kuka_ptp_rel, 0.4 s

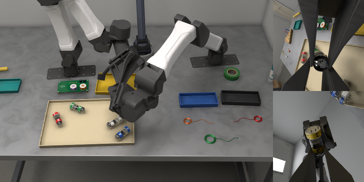R joints 73 -9 161 -55 157 -45, 297 -105 134, 99 11 -5, -10 62 -78, 21. L joints 42 52 55 63 30 35, 302 -131 114, -51 -71 -49, -6 60 -80, 24. Camera 1167 -111 955, -71 5 -70, 9 100 -2

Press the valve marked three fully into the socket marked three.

R: PTP_REL {A1 0.12, A2 -0.32, A3 -0.23, A4 3.06, A5 0.48, A6 3.36}
R: GRIP(10.6)
L: PTP_REL {A1 0.01, A2 0.03, A3 0.76, A4 -0.39, A5 0.01, A6 0.53}
L: GRIP(38.8)
